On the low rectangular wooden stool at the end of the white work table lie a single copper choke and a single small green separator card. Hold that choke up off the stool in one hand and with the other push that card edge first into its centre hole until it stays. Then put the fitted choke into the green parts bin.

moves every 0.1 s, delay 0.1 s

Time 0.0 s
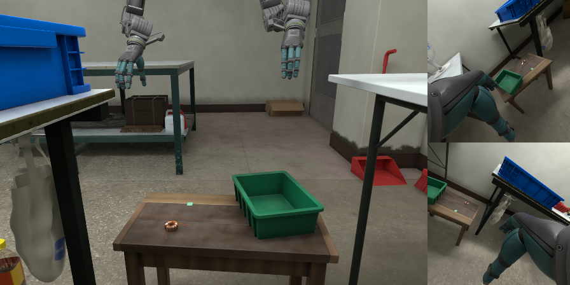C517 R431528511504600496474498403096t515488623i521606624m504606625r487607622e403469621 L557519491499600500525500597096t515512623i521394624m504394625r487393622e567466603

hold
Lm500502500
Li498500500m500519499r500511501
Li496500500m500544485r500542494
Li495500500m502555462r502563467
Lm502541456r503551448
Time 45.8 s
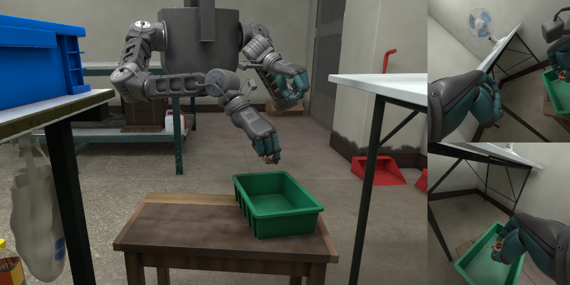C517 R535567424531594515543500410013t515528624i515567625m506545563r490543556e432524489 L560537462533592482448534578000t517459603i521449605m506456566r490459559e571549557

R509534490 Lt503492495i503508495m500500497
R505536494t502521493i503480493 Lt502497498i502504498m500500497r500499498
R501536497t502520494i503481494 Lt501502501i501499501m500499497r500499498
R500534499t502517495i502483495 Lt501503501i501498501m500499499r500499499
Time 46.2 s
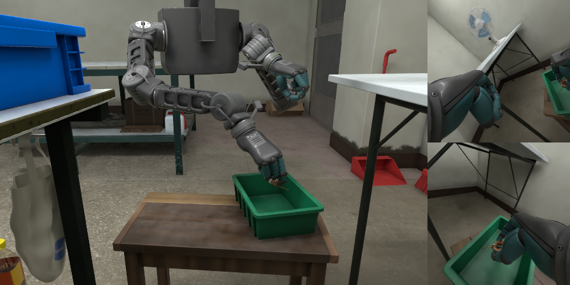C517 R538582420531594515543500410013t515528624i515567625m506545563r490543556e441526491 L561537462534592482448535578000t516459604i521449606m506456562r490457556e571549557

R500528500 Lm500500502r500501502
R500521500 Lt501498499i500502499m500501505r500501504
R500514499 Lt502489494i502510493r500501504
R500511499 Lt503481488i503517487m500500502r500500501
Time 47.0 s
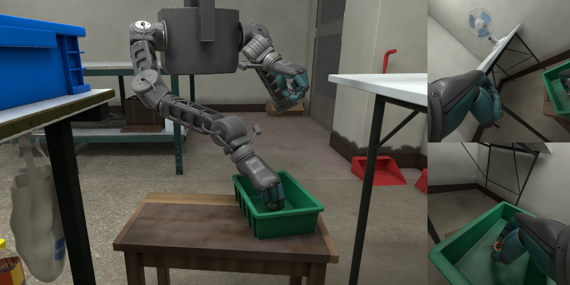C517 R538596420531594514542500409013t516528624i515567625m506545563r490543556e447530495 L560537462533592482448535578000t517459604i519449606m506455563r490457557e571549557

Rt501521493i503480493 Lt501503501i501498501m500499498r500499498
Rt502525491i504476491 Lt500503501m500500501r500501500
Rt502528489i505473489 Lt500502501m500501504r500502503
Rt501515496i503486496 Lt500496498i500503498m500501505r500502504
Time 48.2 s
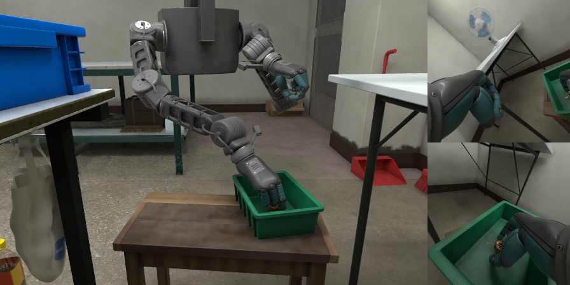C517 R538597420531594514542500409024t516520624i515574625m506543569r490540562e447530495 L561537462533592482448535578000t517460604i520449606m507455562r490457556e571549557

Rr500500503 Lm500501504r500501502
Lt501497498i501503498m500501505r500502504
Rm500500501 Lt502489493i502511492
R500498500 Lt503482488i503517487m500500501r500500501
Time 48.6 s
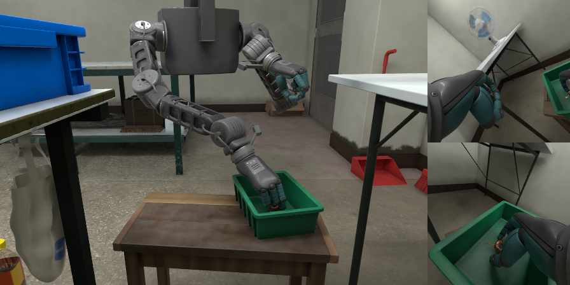C517 R538597420531594514542500409024t515519624i515574625m506543573r490540566e447530495 L561537462533592482448535578000t517460604i521449606m507456566r490458558e571549557

R500495500e497496497 Lt503485490i504514489m500500497r500499498
R500491500 Lt502489493i503510493
R499486499 Lt502494496i502506496r500499498
R500478500 Lt501499499i501502499m500499497r500499498
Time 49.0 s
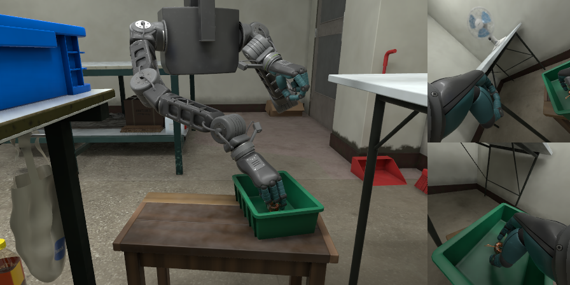C517 R538594420531594514542500409024t515519624i515574625m506543574r490540566e446529494 L561537462533592482448535578000t517459604i519449606m507456563r490457557e571549557

R500470500 Lt501503501i501498501r500499498
R499464501 Lt500503501m500500501r500501500
R499460503 Lt500502501m500501504r500501502
R497460509 Lt500496499i500503499m500501505r500502504
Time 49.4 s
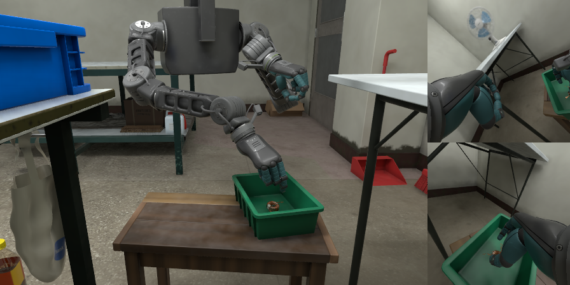C517 R538580421531594514542500409024t515519624i515574625m506543574r490540566e441527491 L561537462533592482448534578000t517462604i520447607m507455562r490457556e571549557

R494463519e475495494 Lt502488494i502511493
R490469529e469497496 Lt500500502i499499502m500501509r500502509
R488473536 Lt500501502i500497502
R488475538
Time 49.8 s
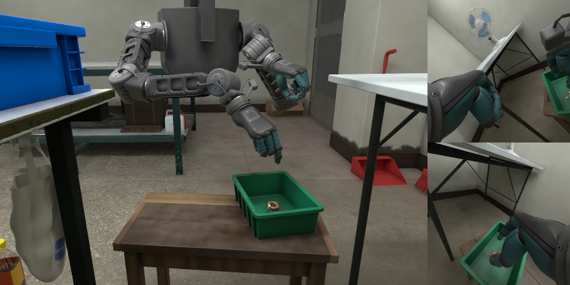C517 R535565430531594514543499409024t515519624i515574625m506543574r490540566e431525489 L561537462533592482448534578000t517460605i519448607m507457570r490460563e571549557

R488476537 Lt500499501i500499500
R491480531 Lt501496497i501506496m500500499r500500499
R494486522 Lt502488491i502513490m500500497r500500497
R497492513 Lt503482486i504518486
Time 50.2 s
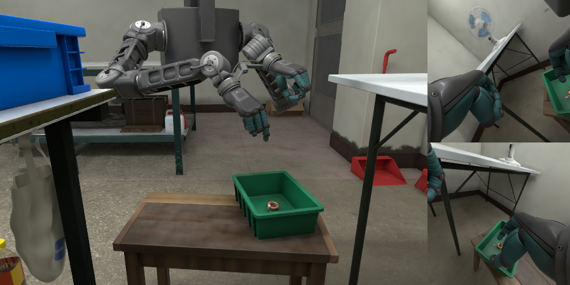C517 R530555444531594514543500410024t515519624i515574625m506543574r490540566e420525490 L560537462533592482448534578000t517459605i520448607m507457573r490460566e571549557

R498497505 Lt502486491i502513491m500500497r500500497
Lt502491494i502508495m500500497r500500497
R500500500500500500500 Lt501496497i501504498m500500497
R501500500 Lt501501499i501499500m500500497r500500497
Lt500502500i500498501m500500497r500499497
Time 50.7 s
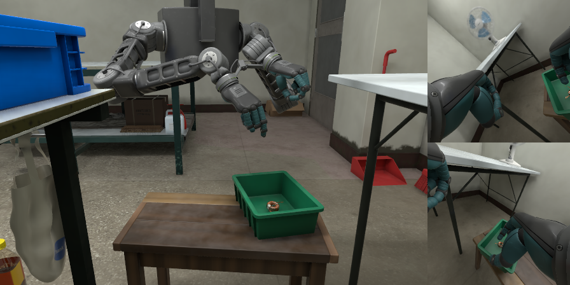C517 R529554446531594515543500410024t515519624i515574625m506543574r490540566e418525490 L561537462533592482448535578000t517460605i519449606m507457569r490460561e571549557

Lt500502500m500500497
Lm500499499r500498499
Lt500500501m500499501r500499501
Lt500499500i500501500
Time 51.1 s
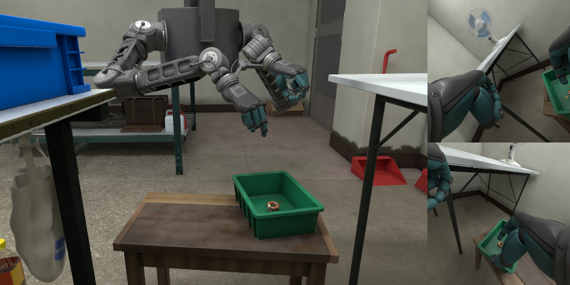C517 R529554447531594515543500410024t515519624i515574625m506543574r490540566e418525490 L561537462533592482448535578000t517462605i520447607m507456565r490459558e571549557

Lm500500502
Lt500498500r500501501
Li500501500
hold
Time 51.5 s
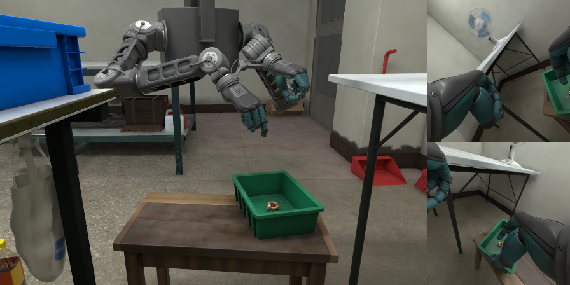C517 R529554447531594515543500410024t515519624i515574625m506543574r490540566e418525490 L561537462533592482448535578000t517461605i520448607m507456567r490458560e571549557

Li500502500
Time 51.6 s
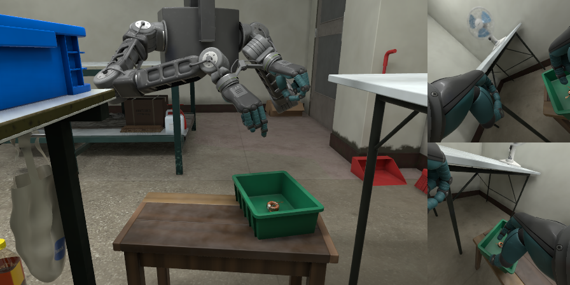C517 R529554447531594515543500410024t515519624i515574625m506543574r490540566e418525490 L561537462533592482448535578000t517461605i519448607m507456568r490459560e571549557

Lt501498500i500502499
done
